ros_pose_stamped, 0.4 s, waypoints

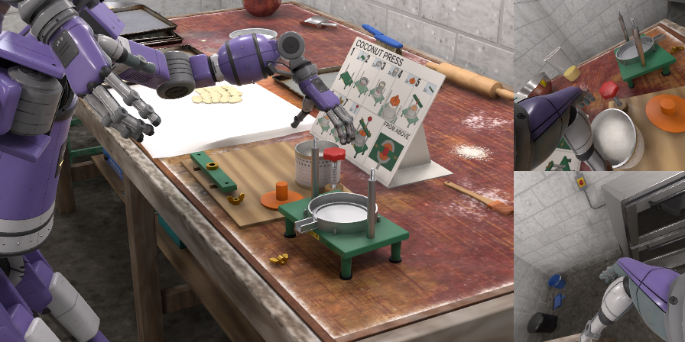R 302 -458 1324, 72 32 -61, 12 -93 -34, 96, tips 15 -12 123, 21 106 124, 4 106 125, -13 107 122. L 563 390 933, -4 3 -100, -78 63 5, 96, tips 15 28 114, 21 -121 114, 4 -122 115, -12 -123 111. Base. Camera 482 -1534 1678, -3 92 -40, 100 3 -3
right_pose: {position: {x: 0.3021, y: -0.4581, z: 1.3244}, orientation: {x: -0.898, y: 0.012, z: -0.400, w: 0.182}}
right_gripper: {position: 0.0960}
right_thumb: {thumb_x: 0.0149, thumb_y: -0.0120, thumb_z: 0.1231}
right_index: {index_x: 0.0211, index_y: 0.1056, index_z: 0.1242}
right_middle: {middle_x: 0.0039, middle_y: 0.1063, middle_z: 0.1253}
right_ring: {ring_x: -0.0125, ring_y: 0.1067, ring_z: 0.1216}
left_pose: {position: {x: 0.5632, y: 0.3897, z: 0.9331}, orientation: {x: 0.432, y: -0.902, z: -0.023, w: 0.010}}
left_gripper: {position: 0.0960}
left_thumb: {thumb_x: 0.0149, thumb_y: 0.0282, thumb_z: 0.1138}
left_index: {index_x: 0.0211, index_y: -0.1214, index_z: 0.1138}
left_middle: {middle_x: 0.0041, middle_y: -0.1223, middle_z: 0.1148}
left_ring: {ring_x: -0.0121, ring_y: -0.1231, ring_z: 0.1114}
base: {forward: 0.0000, left: 0.0000, turn_left: 0.000}

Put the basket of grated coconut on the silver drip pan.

right_pose: {position: {x: 0.3023, y: -0.4582, z: 1.3243}, orientation: {x: -0.898, y: 0.012, z: -0.400, w: 0.182}}
left_pose: {position: {x: 0.5611, y: 0.3892, z: 0.8828}, orientation: {x: 0.431, y: -0.902, z: -0.023, w: 0.010}}
left_thumb: {thumb_x: 0.0149, thumb_y: 0.0284, thumb_z: 0.1137}
left_index: {index_x: 0.0211, index_y: -0.1214, index_z: 0.1137}
left_middle: {middle_x: 0.0041, middle_y: -0.1224, middle_z: 0.1146}
